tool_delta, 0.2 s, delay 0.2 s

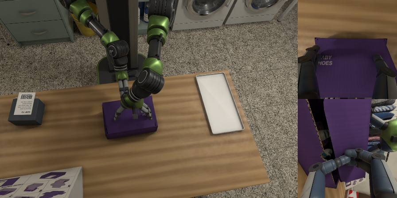R -58 882 398, 18 16 -97, 3 -99 -16, 0, tips 0 -2 127, 12 3 129, -12 2 129. L -20 870 315, 3 98 -21, -99 1 -11, 126, tips 0 76 145, 12 -74 146, -12 -74 146. Base. Camera 1010, 5 91 42, 100 -6 0

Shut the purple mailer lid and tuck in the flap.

R500501503500500500500t500505497i500495497m500495497 L471502492500499501500t500499501i500500500m500499500 B500500500
